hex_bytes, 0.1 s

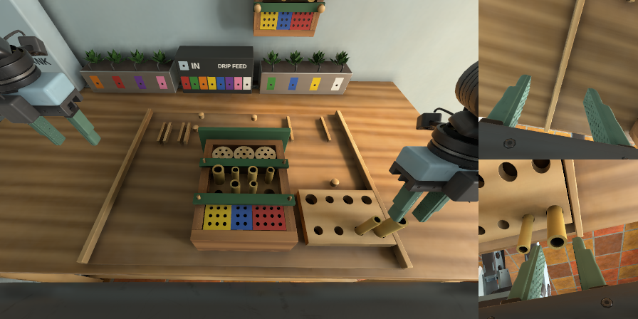R 291 317 125, -1 96 -29, 100 0 -2, 33. L -319 272 258, 1 100 1, 100 -1 -1, 61. Base. Head 0 53. Camera 437, 0 80 60, 100 0 0

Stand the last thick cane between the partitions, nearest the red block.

81C80085F800800800B15800800800800800800721800800800800800
